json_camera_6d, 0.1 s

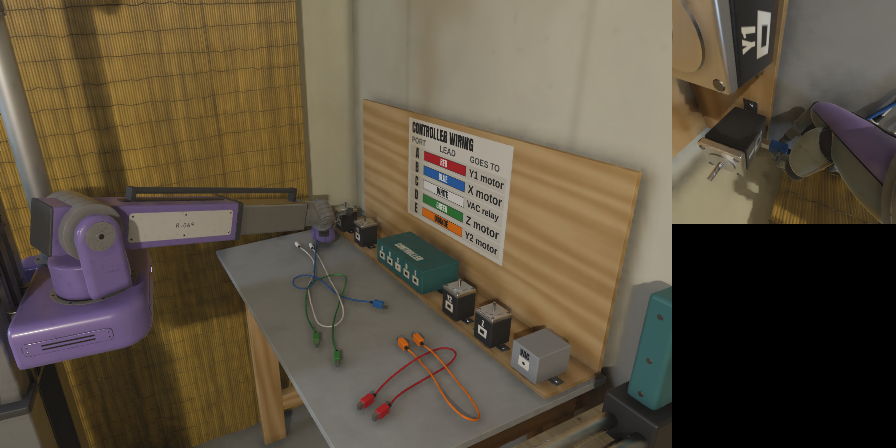R -22 -1 1718, 3 -36 93, 2 93 36, 0, tips 15 39 121, 16 64 122, 7 33 70, -8 29 64, -17 31 56. Base. Camera 716, -4 -92 -39
{"arm": {"position": [-0.022, -0.001, 1.718], "rotation": [0.999, -0.011, -0.035, 0.023, 0.934, 0.356], "gripper": 0.000, "thumb": [0.015, 0.039, 0.121], "index": [0.016, 0.064, 0.122], "middle": [0.007, 0.033, 0.070], "ring": [-0.008, 0.029, 0.064], "little": [-0.017, 0.031, 0.056]}, "base": [0.000, 0.000, 0.000]}

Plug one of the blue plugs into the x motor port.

{"arm": {"position": [-0.019, -0.001, 1.720], "rotation": [0.999, -0.008, -0.034, 0.020, 0.938, 0.347], "gripper": 0.000, "thumb": [0.016, 0.047, 0.118], "index": [0.017, 0.055, 0.120], "middle": [0.007, 0.033, 0.069], "ring": [-0.008, 0.029, 0.064], "little": [-0.016, 0.031, 0.056]}, "base": [0.000, 0.000, 0.000]}
